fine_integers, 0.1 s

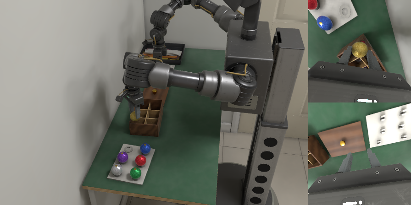R 496 -270 153, 0 0 -100, 2 -100 0, 45. L 529 145 135, 0 0 -100, 73 -68 0, 46. Base. Camera 140 1292 1120, 19 -77 -61, -98 -22 -4
49634,-26969,15324,31403,242,62,4501,52866,14518,13514,-28832,-12471,19,4620,0,0,0

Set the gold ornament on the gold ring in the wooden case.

49625,-26978,15317,31408,243,64,4502,52778,11117,13597,-28849,-12478,-11,4412,-1,0,0
